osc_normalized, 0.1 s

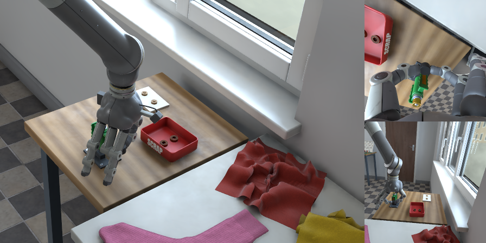R 494 -180 59, 0 0 -100, -100 3 0, 18, tips 0 -22 156, 30 109 169, 0 19 159, -30 109 169. Base. Camera -487 -713 1007, 74 29 -60, 42 -91 8

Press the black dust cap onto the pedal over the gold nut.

[0.014, 0.057, 0.123, 0.000, 0.000, 0.000, 0.95, 0.000, 0.000, 0.000, 0.000, -0.017, 0.010, 0.000, 0.000, 0.000, 0.000, -0.016, 0.010, 0.000, 0.000, 0.000]
